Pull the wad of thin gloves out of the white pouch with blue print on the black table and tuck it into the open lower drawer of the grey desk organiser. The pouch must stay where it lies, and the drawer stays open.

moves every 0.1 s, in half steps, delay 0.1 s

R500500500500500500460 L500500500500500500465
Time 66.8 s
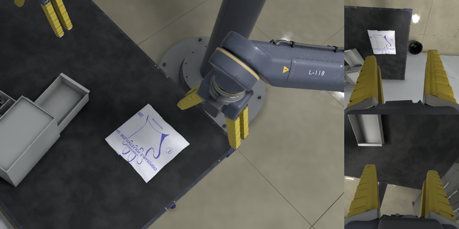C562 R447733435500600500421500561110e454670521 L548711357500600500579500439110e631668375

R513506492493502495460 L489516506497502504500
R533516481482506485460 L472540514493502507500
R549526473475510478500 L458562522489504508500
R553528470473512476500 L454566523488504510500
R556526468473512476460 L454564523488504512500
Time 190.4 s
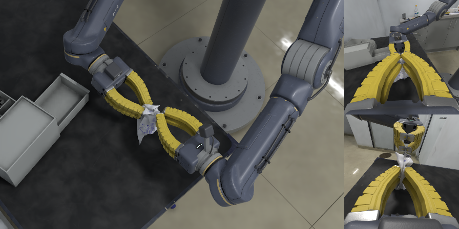C562 R515753382574520435434500425003e504722497 L524739372434512574575500566000e608712399

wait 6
R500494500 L502506498
R500488500 L504512499
R500484500 L504516499
R500484500 L503516496
R500484500 L503516496
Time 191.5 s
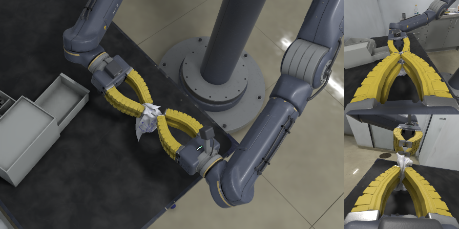C562 R515750382573520435434500425003e504723498 L525742372434512574575500566000e607711399

R500486500 L503514496
R500484500 L502512498
R500486500
hold
hold
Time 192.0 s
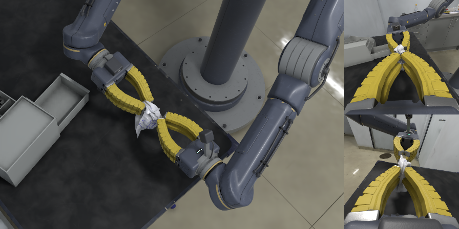C562 R515747382574520435434500425003e503723499 L525744371434512574575500566000e605709398

hold
R498498500
hold
hold
hold
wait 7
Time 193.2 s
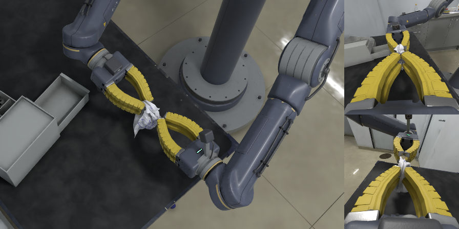C562 R515747382574520435434500425003e503723499 L525744371434512574575500566000e605709398

hold
R500496502 L500504500
R500492500 L500508500
R500492500 L500512500
L500512498
L500514498
L500512500
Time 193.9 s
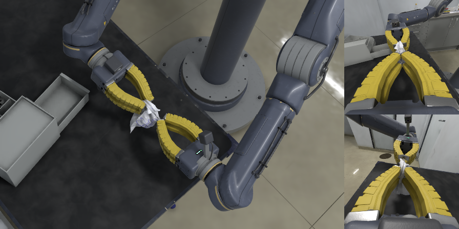C562 R515746382574520435434500425003e503723500 L525746371434512574575500566000e602705397

L502512502e481476495
L506510503e488486496
L504506501
hold
hold
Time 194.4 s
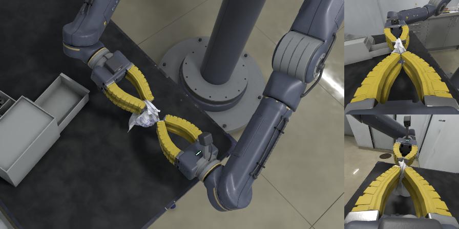C562 R515746382574520435434500425003e503723500 L525748372434512574575500566000e599702396

hold
R495496503
R495494505
R495494505
Le498494498
hold
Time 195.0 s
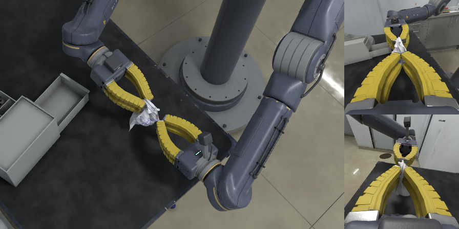C562 R515745382574520435434500425003e502723500 L525748372434512574575500566000e599702396

hold
hold
R500500498 L500500500e512516504
R505504495 L500496502e519530509
R507506491 L500494502
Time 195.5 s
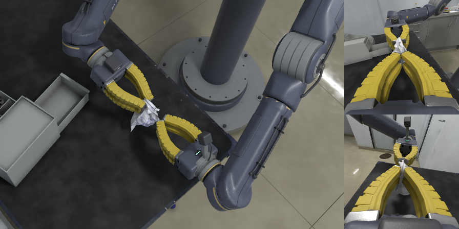C562 R515746382574520435434500425003e503723500 L525748372434512575575500566000e601705397

R509506491 L498492500500500500525
hold
L498498502
hold
hold
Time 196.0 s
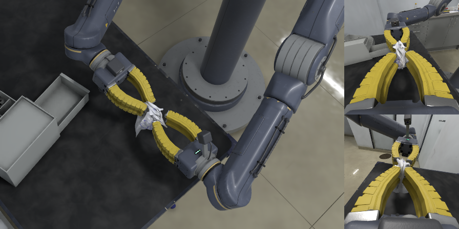C562 R516746381574520435434500425003e504723499 L525747372435512575575500566026e602707398

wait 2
L500498500
L500498498
L500498498
L500496498498500500514
R500500500 L507486493493498495500
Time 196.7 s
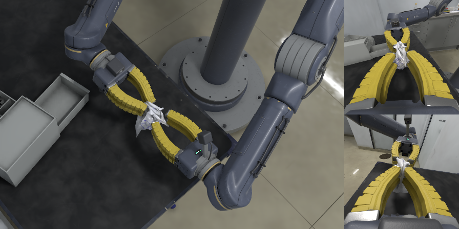C562 R516746381574520435434500425003e504723499 L525746372434513574575500566026e602707398

L514476488488498488500
L516470486484496485500
L512472488480496483500e542526503
L507478493477496478500
L502478498475496478500
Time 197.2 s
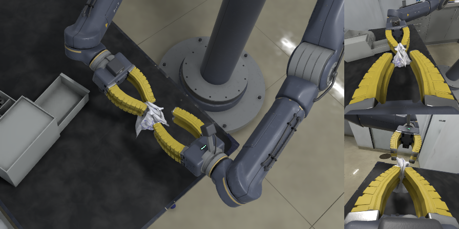C562 R516746381574520435434500425003e504723499 L528741369435530570573500568041e615715399

L502480500473496476500
L502482498473496476500
L500480498473496476500
L502480498475498476500
L502480498476498474500
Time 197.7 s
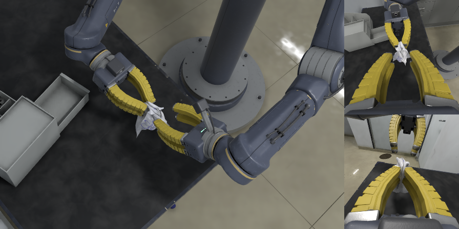C562 R516746381574520435434500425003e504723499 L528736369443559557571500571041e621714396

L503486496481498481500
hold
L502500500498500498500
hold
L500498500500500500514
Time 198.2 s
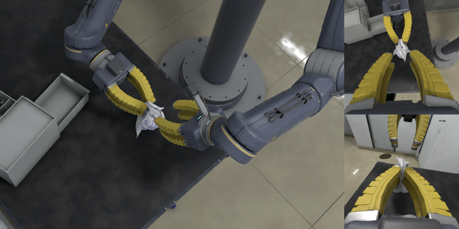C562 R516746381574520435434500425003e504723499 L529733369450571549570500571041e622711394

L500508500505500505500e496514510
L500522500514498514500
L502534502519498521500
L502536500521498524500
L502534502521498522500
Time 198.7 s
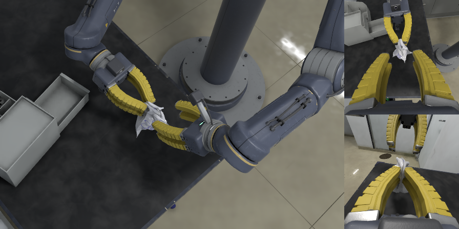C562 R516746381574520435434500425003e504723499 L529739369441558556569501572056e622717398

L500534502523496522500
L502534502521496522500
L502534500521498522500
L495528507516498517500
L481522517
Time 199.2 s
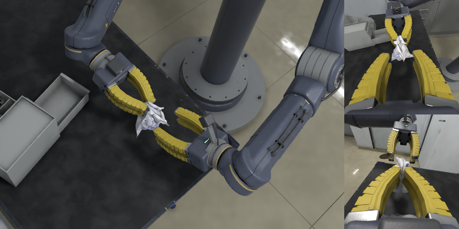C562 R516746381574520435434500425003e504723499 L529746369432536563568500573056e619721402

L474516526
L469514528
L478512521
L489504508
hold
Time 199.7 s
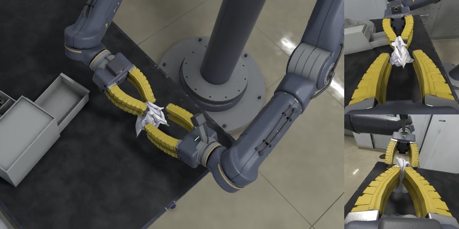C562 R516746381574520435434500425003e504723499 L523750375431534563567500574056e616723406

L500500500500500500460
L500500502500500500460
L500500500500500500460e493502505
L500500500
L500500500500500500460
L500500500500500500460
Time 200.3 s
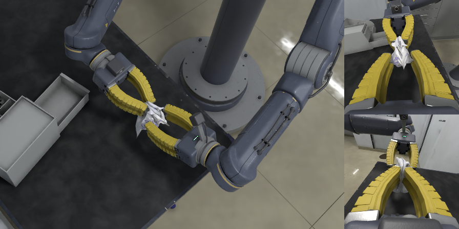C562 R516746381574520435434500425003e504723499 L523750375431534563567500574034e615724406

hold
hold
hold
hold
hold
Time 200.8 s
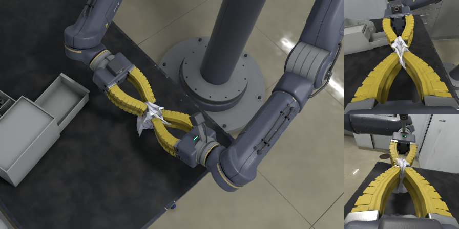C562 R516746381574520435434500425003e504723499 L523750375431534563567500574000e615724406

hold
hold
R500494500 L498500502
R500486500 L497500504
R500480500 L497500504
R500480500
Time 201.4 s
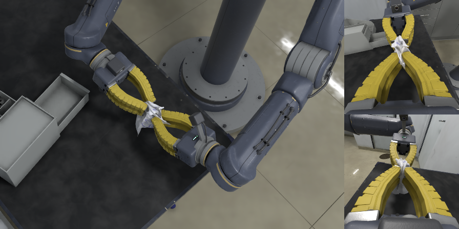C562 R516744381574520435434500425003e503723499 L523750375431534563567500574000e615724407

R498480500
R498480500
R498478500
R498478500
R496482499
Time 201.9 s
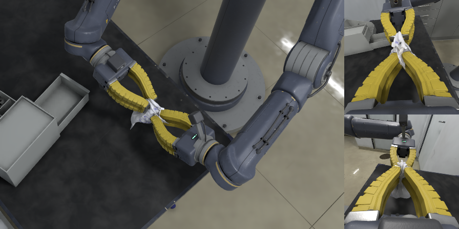C562 R517741380573521435434500425002e502723500 L522749375431534563567500574000e615724407

hold
hold
R498492502
hold
hold
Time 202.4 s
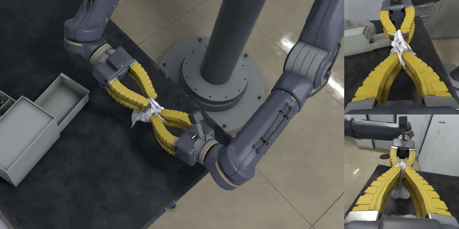C562 R517740380574521435434500425002e502723500 L522749375431534563567500574000e615724407

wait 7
R496504501
R496514501
R498522502
R498524500500500500540
R500518500500500500540
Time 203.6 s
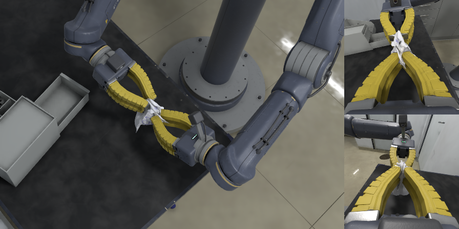C562 R516744381574520435434500425003e503723499 L523750375431534563567500574000e615724407

R500508500500500500540
R502502502500500500540
R500500500502500500529
hold
hold
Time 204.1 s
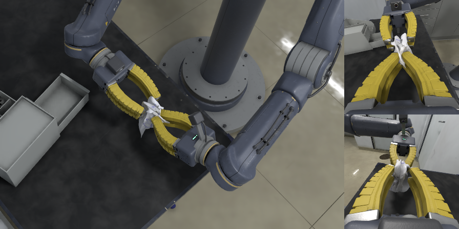C562 R516744381574520435434500425046e503723499 L523750375431534563567500574000e615724407

hold
R498500502
R490496511
R479490519
R472488524
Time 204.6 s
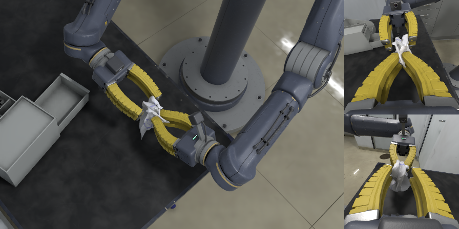C562 R515744382574520435434501425046e502723501 L523750375431534563567500574000e615724407

R474488522
R485494516
hold
hold
hold
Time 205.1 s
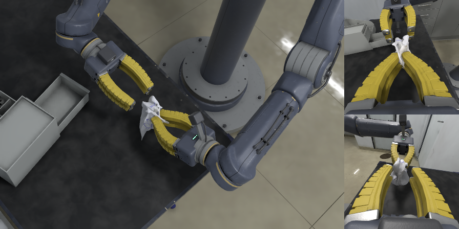C562 R511742386574520435434500425046e499724504 L523750375431534563567500574000e615724407

hold
hold
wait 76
R506494499504502513479
R512488498508506526500
R516484499511508532500
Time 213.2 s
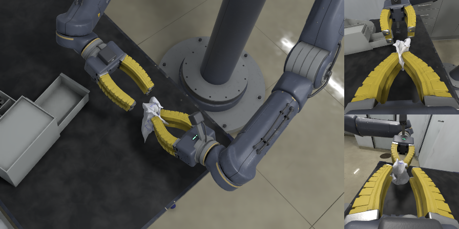C562 R511741385572525435433498425046e498724506 L523750375431534563567500574000e615724407

R518488499511506530500
R518486499511506530500
R516486499511506530500
R516484499511508532500
R516486499513506530500
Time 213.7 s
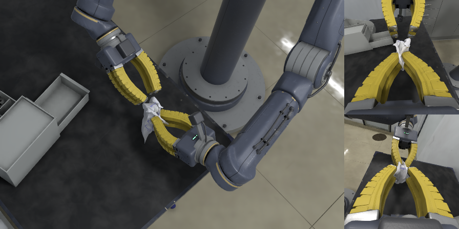C562 R516738385555552435431485430026e492722508 L523750375431534563567500574000e615724407

R518486499513506530500
R516486499513506530500
R518488499511506532500
R517488497511506530500
R513498494507504519500
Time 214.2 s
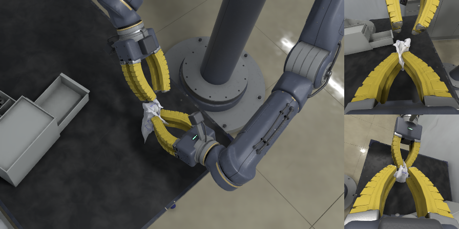C562 R520735385536570438432475431026e489715503 L523750375431534563567500574000e615724407

R510508489
R506516487
R506518485
R506518487
R508516489
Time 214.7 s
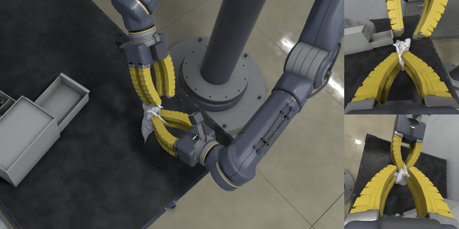C562 R523737382532573439433472432026e492715500 L523750375431534563567500574000e615724407

R505510493
hold
hold
hold
hold
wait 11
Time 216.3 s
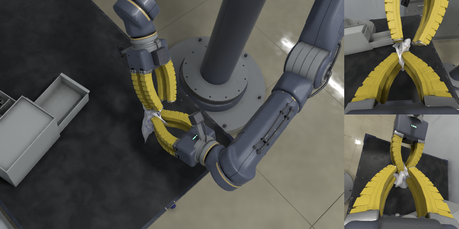C562 R523739381532573439433472432026e493715500 L523750375431534563567500574000e615724407

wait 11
R503504496
R503508492500500500474
R503508492
hold
hold
hold
